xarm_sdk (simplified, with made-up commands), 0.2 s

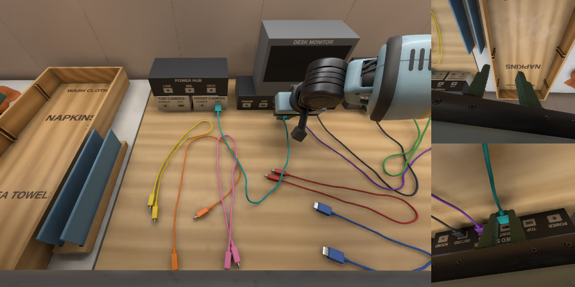R 610 -204 40, 49 -1 -87, 0 100 -1, 19. L 461 389 235, 26 -7 -96, 26 97 0, 45. Base. Head 0 53. Camera 211 0 429, 60 0 -80, 0 -100 0
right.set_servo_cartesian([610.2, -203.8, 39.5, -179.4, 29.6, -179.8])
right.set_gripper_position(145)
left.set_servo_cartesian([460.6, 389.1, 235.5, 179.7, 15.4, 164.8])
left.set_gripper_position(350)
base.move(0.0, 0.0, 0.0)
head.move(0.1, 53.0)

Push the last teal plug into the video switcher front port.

right.set_servo_cartesian([611.2, -203.9, 38.9, -179.4, 29.6, -179.7])
right.set_gripper_position(0)
base.move(0.1, 0.0, 0.0)
head.move(0.1, 52.8)
